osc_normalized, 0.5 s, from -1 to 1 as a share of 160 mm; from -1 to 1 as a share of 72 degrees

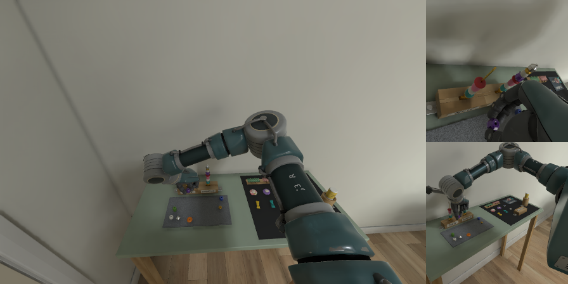R 548 -90 90, 0 -1 -100, 43 -90 1, 13, tips 15 32 125, 24 60 126, 6 61 126, -10 41 59, -22 40 54. Base. Camera 137 -37 572, 79 -32 -53, -38 -93 0

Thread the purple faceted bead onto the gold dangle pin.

[0.324, -0.073, 0.468, 0.000, 0.000, 0.003, 0.99, 0.000, 0.000, 0.000, 0.000, 0.000, 0.000, 0.000, 0.000, 0.000, 0.000, 0.000, 0.000, 0.000, 0.000, 0.000, 0.000, 0.000, 0.000]
